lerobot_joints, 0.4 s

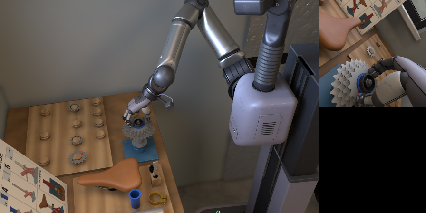R joints 150 42 38 132 -101 -50 80, 434 -93 147, -2 -4 -100, 99 10 -2, 45, tips 12 10 105, 20 67 105, 5 68 105, -8 35 52. Torso joints 699. Base. Camera 466 861 1044, -8 -75 -65, -99 12 -1
{"j1.pos": 149.7, "j2.pos": 41.6, "j3.pos": 37.8, "j4.pos": 132.5, "j5.pos": -100.8, "j6.pos": -50.5, "j7.pos": 80.1, "grip.pos": 55, "thumb_x.pos": 12.1, "thumb_y.pos": 10.2, "thumb_z.pos": 104.8, "index_x.pos": 20.0, "index_y.pos": 67.4, "index_z.pos": 104.8, "middle_x.pos": 4.9, "middle_y.pos": 67.7, "middle_z.pos": 105.1, "ring_x.pos": -8.1, "ring_y.pos": 34.6, "ring_z.pos": 51.7, "t1.pos": 699.1, "forward.pos": 0.0, "left.pos": 0.0, "turn_left.pos": 0.0}

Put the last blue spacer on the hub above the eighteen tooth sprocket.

{"j1.pos": 153.8, "j2.pos": 42.5, "j3.pos": 39.9, "j4.pos": 130.6, "j5.pos": -92.6, "j6.pos": -52.4, "j7.pos": 73.7, "grip.pos": 58, "thumb_x.pos": 12.2, "thumb_y.pos": 9.4, "thumb_z.pos": 104.8, "index_x.pos": 20.0, "index_y.pos": 68.8, "index_z.pos": 104.9, "middle_x.pos": 4.9, "middle_y.pos": 68.2, "middle_z.pos": 105.1, "ring_x.pos": -8.1, "ring_y.pos": 34.1, "ring_z.pos": 53.1, "t1.pos": 699.1, "forward.pos": 0.0, "left.pos": 0.0, "turn_left.pos": 0.0}
